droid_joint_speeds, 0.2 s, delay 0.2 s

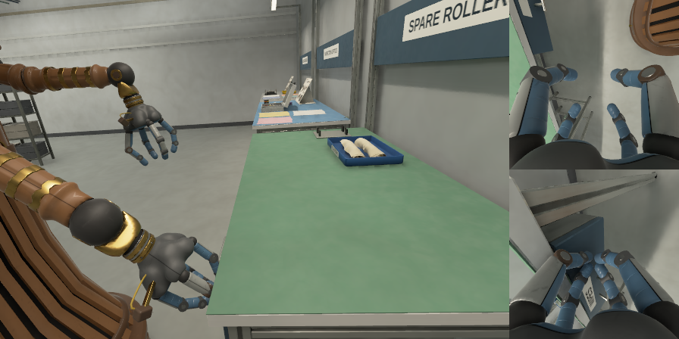R joints -14 9 17 44 39 -19 -171, 668 -165 743, 60 21 -77, -61 75 -27, 13, tips 0 -18 180, 15 0 179, 0 15 179, -16 0 180. L joints 11 -27 -3 116 1 -74 36, 399 266 937, 26 0 -97, -69 -70 -18, 90, tips 0 55 179, 54 0 179, 0 -55 179, -55 0 179. Torso joints 701. Base. Camera 820 -610 1186, -9 93 -34, 100 7 -7

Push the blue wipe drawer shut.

[-0.09, -0.24, -0.02, 0.35, -0.17, -0.08, 0.31, 0.88, 0.000, 0.024, -0.011, 0.009, 0.000, 0.000, 0.000, 0.012, 0.000, -0.010, 0.000, 0.000, 0.00, 0.00, 0.00, 0.00, 0.00, 0.00, 0.00, 0.54, 0.000, 0.000, 0.000, 0.000, 0.000, 0.000, 0.000, 0.000, 0.000, 0.000, 0.000, 0.000, 0.000, 0.000, 0.000, 0.00]
